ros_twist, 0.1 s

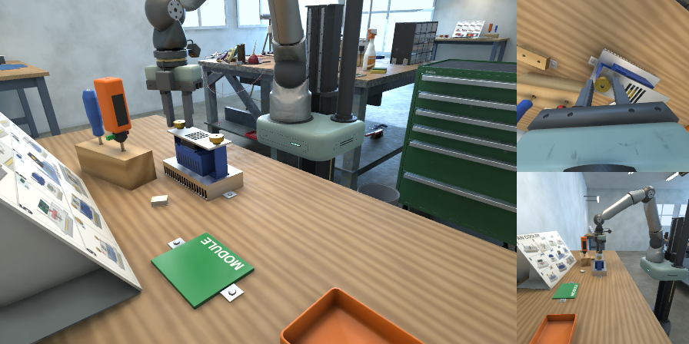R 530 108 123, 0 0 -100, -51 86 0, 35. Base. Camera 874 744 321, -61 -67 -42, -73 68 -2

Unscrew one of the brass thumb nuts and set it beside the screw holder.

twist: {linear: {x: 0.000, y: 0.000, z: 0.000}, angular: {x: 0.01, y: 0.01, z: -0.84}}
gripper: {position: 0.035}
cmd_vel: {linear: {x: 0.000, y: 0.000}, angular: {z: 0.00}}
